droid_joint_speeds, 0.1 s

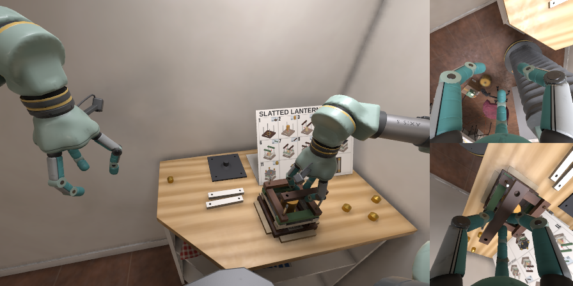R joints 120 82 -117 130 -120 108 -158, 332 -393 172, 0 0 -100, 98 -17 0, 23, tips 0 -23 147, 14 11 145, -14 11 145. L joints 113 29 -91 103 -107 118 -55, 451 108 316, 0 0 -100, 0 -100 0, 63, tips 0 40 147, 35 -20 147, -35 -20 147. Torso joints 378. Base. Camera 106 -33 606, 74 -29 -61, -36 -93 0

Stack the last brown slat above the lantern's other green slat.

[0.00, 0.04, 0.00, 0.07, -0.02, 0.02, 0.02, 0.94, 0.000, 0.000, 0.000, 0.000, 0.000, 0.000, 0.000, 0.000, 0.000, 0.00, 0.00, 0.00, 0.00, 0.00, 0.00, 0.00, 0.55, 0.000, 0.000, 0.000, 0.000, 0.000, 0.000, 0.000, 0.000, 0.000, 0.000, 0.000, 0.000, 0.00]
